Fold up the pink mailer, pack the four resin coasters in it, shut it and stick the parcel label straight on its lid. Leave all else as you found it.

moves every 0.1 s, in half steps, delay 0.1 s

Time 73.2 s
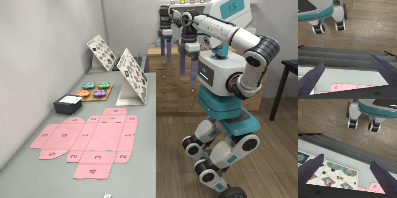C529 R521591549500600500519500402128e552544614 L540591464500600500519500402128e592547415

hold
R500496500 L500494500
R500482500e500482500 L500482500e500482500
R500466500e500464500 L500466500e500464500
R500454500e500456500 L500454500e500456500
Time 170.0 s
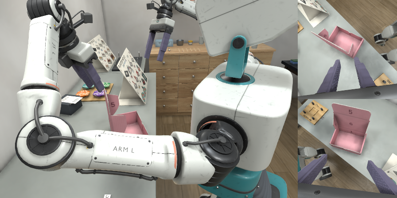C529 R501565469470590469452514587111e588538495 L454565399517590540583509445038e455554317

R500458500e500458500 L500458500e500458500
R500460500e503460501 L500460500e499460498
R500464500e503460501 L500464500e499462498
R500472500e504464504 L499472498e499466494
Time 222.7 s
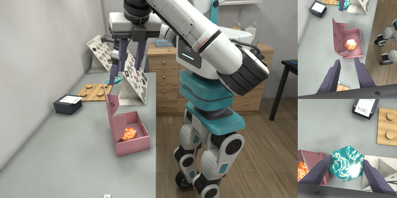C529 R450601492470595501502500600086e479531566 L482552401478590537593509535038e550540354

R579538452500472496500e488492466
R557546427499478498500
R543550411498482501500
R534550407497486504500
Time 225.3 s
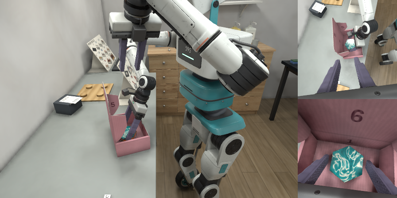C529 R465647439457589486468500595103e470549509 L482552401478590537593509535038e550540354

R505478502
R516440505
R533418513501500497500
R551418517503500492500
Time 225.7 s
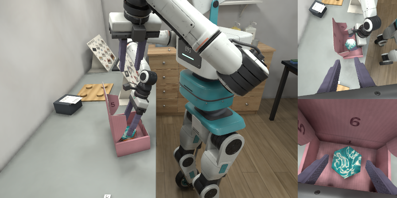C529 R468638440457589486468500595103e470545511 L482552401478590537593509535038e550540354

R548436525504492494460e506454526
R528458538507478501460e502460539
R512472546509466504460e499468552
R505478547509464504500e500474558
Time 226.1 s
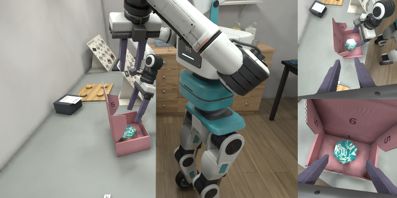C529 R476626447460590484457497590094e471535517 L482552401478590537593509535038e550540354

R502480544509464504460
R500482540509464504476
R497484535507464505460
R494486532508464507460
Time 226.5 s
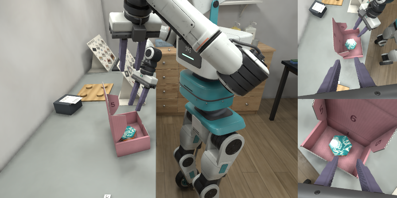C529 R476621456462590478434490575039e471530530 L482552401478590537593509535038e550540354

R491488531510464506472 L492510497507500501510
R489490528509464504500e510490555 L479530490521502503500
R487494527507464505500e512494555 L468544485530504503500
R486494525508464507500 L465546484535506503500
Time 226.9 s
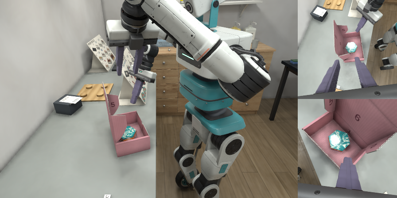C529 R474619463464589473417483553000e473529543 L479556400477586546594506535048e551544352

R486494525508464507500 L467544492536504505500
R485496523509464504500 L469544495534502505500
R484496521509464504500 L470544502533502508500
R482496522508464507500 L469544509533502508500
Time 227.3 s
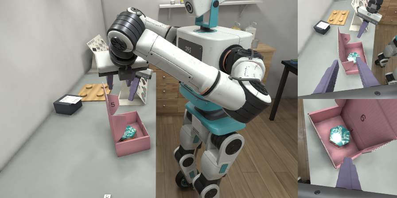C529 R471618468468590469407476528000e475529555 L472566398476570567594501533048e553556350

R482496522508464507500 L471544514533500508500
R483496524507464505500e519502542 L471544519532500511500
R482496522507464505500 L479532515525500510500
R482494522508464507500 L491516509
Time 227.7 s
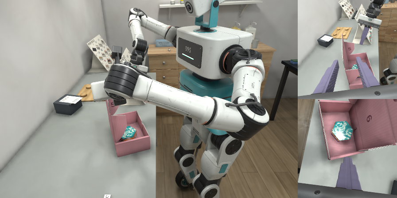C529 R467617473473590466404471500000e479530565 L466576401473550582595499532048e554568349

R485496523510462506500
R485496523510462506500
R486496516507472505500
R493498508
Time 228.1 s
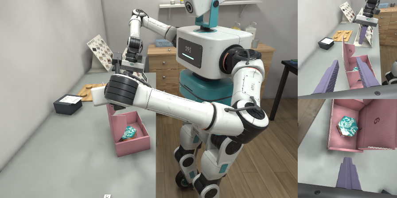C529 R463616478478591465409468473000e482533572 L465577402472547584595500532048e555570349

R498500501500496500500
hold
hold
hold
R500504500 L500502500
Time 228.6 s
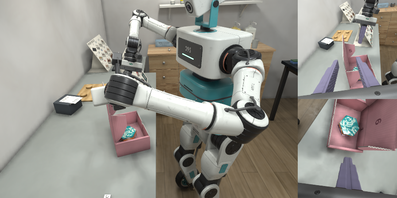C529 R463616478479591465411467469000e482534574 L465577402472547584595500532048e555570349

R501514502e501510497 L500514500e500512500
R501530502e501526497 L500530500e500528500
R500542500e499538498 L499544498502500499500e502540499
R499546498e496542497 L499546498e502542499
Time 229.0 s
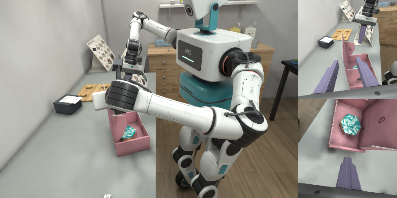C529 R463620478479591465410468469000e482536574 L465581402472547584595500532048e555573349

R500542500e499540498 L500542500e502540499
R500538500e500538500 L501538502e500538500
R500538500e500538500 L500536500e500538500
R500538500e500538500 L500538500e500538500
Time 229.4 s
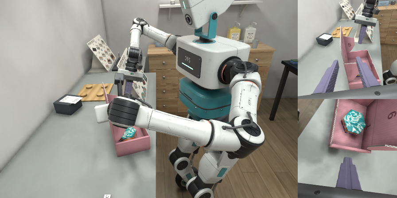C529 R463630478479591465411467469000e482545574 L465591402472547584595499532048e555582349

R500536500e500538500 L500536500e500538500
R500536500e500538500 L500536500e500536500
R500538500e500538500 L500536500e500536500
R500538500e500538500 L500536500e500538500
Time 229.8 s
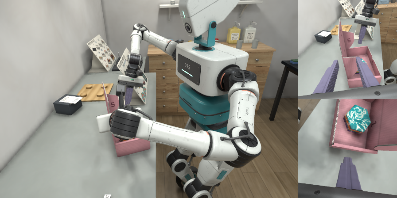C529 R463638478479591465411467469000e482553574 L465599402472547584595499532048e555590349

R500528500e503534501 L500530500e498534501
R500514500e505522502 L500516500e497524499
Re503508501
hold
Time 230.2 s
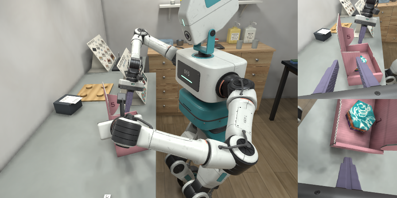C529 R463643478479591465411467469000e483560574 L465604402472547584595499532048e555597349

hold
hold
R504506491500502500500 L492512520
R509512482 L486522538
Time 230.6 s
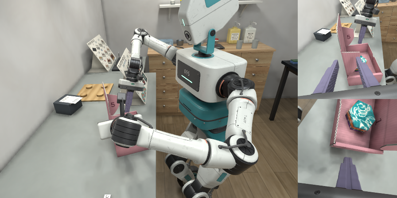C529 R463643478479591465410468470000e483560574 L465604402472547584595499532048e555597349

R509514478503502501500 L486526543
R509512478 L487524540
L487522540498500501500
R503502496 L487524540
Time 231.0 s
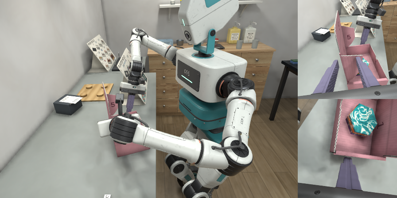C529 R465646473478592466410468470000e479559567 L462609412472547584595499532048e553600351

R500500500 L487524542
L487522538500500500471
L486512521
L484504504
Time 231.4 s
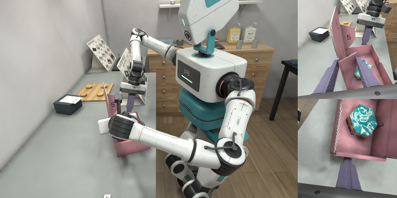C529 R465646473478591466410468471000e479559567 L459614420473548584595499531048e550602353

L484500495
L486502494
hold
hold
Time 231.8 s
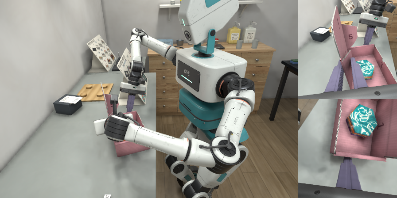C529 R465646473478591466410468471000e479559567 L456614419473547584595499531019e547602354

hold
L498500501500500500490
L498500501500500500490
L500500500500500500490
hold
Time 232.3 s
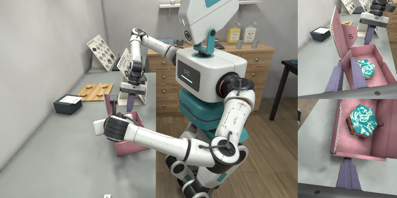C529 R465646473478591466410468470000e479559567 L456614419473548584595499531019e546602355

L500500500500500500492
L500500500500500500495
L500500500500498500495
hold
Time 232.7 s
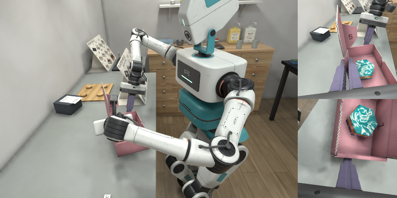C529 R465646473478591466410468471000e479559567 L456614419473548584595499531007e546602355

hold
hold
R507464523
R517426543
R528406533503500496500 L498500501501500502500
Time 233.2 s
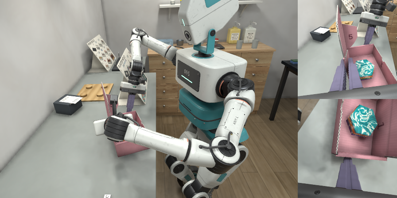C529 R466643475478592466410468470000e481558570 L456614419473547584595499531007e546602354

R537406511507500492500e529456504
R542404495511500490500e521444480
R547404490511500490500e517446471 L502500499499498503500
R547404488511500490500e515448468 L513500503495498516500
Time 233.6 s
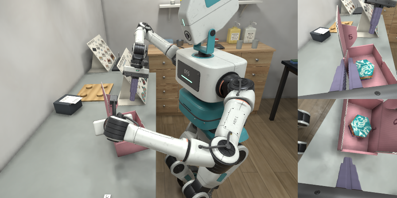C529 R473622479482594470409472469000e488551574 L456614419473547584595499531007e546602355

R545408482511500490500e514448462 L524502508490500530500
R543420461510500493500e511446441 L530504510488500535500
R539438438508500498500e506444419 L530506510487500536500
R532462417506500504500e505446402 L529508508487500536500
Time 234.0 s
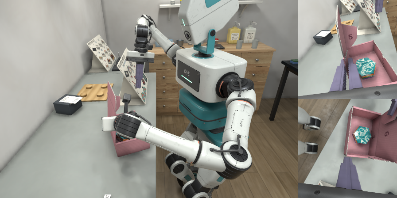C529 R483602474488597477407480468000e491539564 L460615421464547581593519531007e555605351

R523484403504500504500e505454390 L527510509488502535500
R520494396503502505500 L527514509488502535500
R520494396504502507500 L527516509488502535500
R520494396504500507500 L527518509488502535500
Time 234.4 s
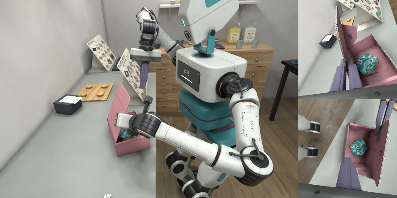C529 R489597454485597482408479467000e493529541 L466617423451543576584546528007e567607347

R519494403501500506500 L524520508487502533500
R511498441500500504500 L522522509487502533500
R501502479499500503500 L521522507489500532500
R487522493e498504496 L513514504494500519500
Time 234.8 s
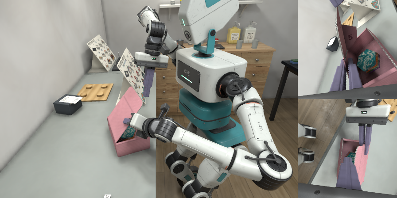C529 R493596435481597485409476467000e496527520 L471621425440535572568570522007e579609346

R479542490e492510493
R476552487 L500502500
R479552488
R492552493
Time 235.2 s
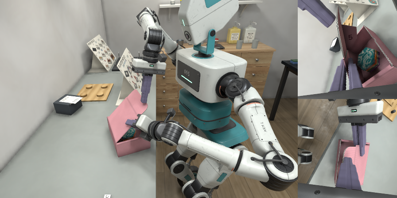C529 R489603433480597484409476467000e495529518 L473622425437532571562576520007e583610346

R506550499
R516548505
R520546508 L498496501502500499500
R520546508 L500496500
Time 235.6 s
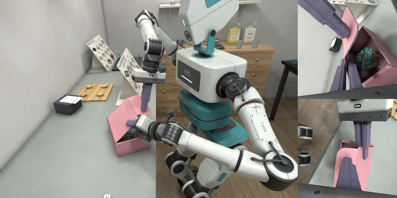C529 R489613432480597484409475467000e493531516 L473623425438533571562576519007e583610346

R514548506 L497496499503498501500
R499550503 L500498500503498505500
R489552501e490514485 L500500500503498510500
R479552499 L503502501501498515500
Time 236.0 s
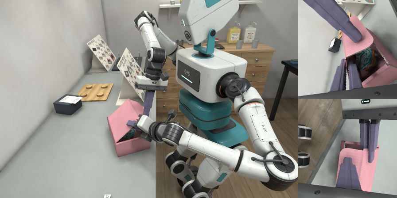C529 R491621433479596483409474467000e492532514 L474624426437533571560579516007e584610346

R475546499 L508508503496500520500
R483538502 L513516504493500526500
R495532507 L514522506491500531500
R509526509 L516526505490502534500
